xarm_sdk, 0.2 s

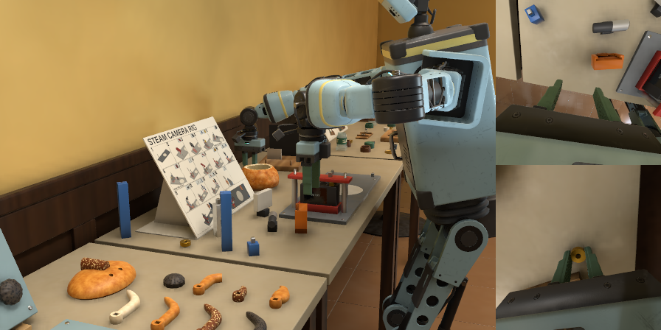R 595 -436 864, 0 0 -100, 97 -26 0, 25. L 334 307 998, -1 0 -100, -25 -97 0, 59. Base. Camera 294 1717 1376, 14 -97 -22, -99 -14 -2
right.set_servo_cartesian([594.9, -435.9, 864.4, 179.9, -0.3, 74.9])
right.set_gripper_position(195)
left.set_servo_cartesian([333.9, 306.6, 998.4, 179.8, 0.5, -14.6])
left.set_gripper_position(457)
base.move(0.0, 0.0, 0.0)

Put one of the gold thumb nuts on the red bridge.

right.set_servo_cartesian([595.1, -435.5, 864.4, 179.9, -0.3, 74.9])
right.set_gripper_position(0)
left.set_servo_cartesian([334.0, 306.7, 998.3, 179.8, 0.5, -14.6])
